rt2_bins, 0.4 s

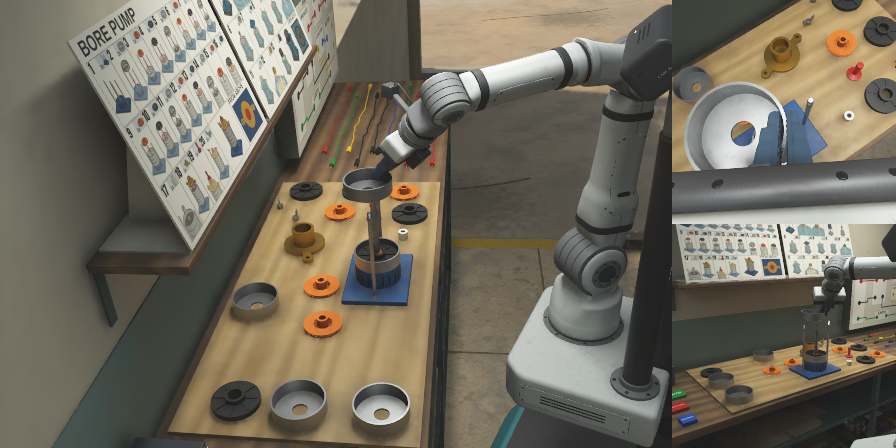R 417 216 250, 63 -9 -77, -14 -99 0, 5. Base. Camera -178 1279 871, 48 -71 -51, -86 -51 -9

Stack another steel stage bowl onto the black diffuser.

0 128 116 119 128 128 128 255 128 128 128
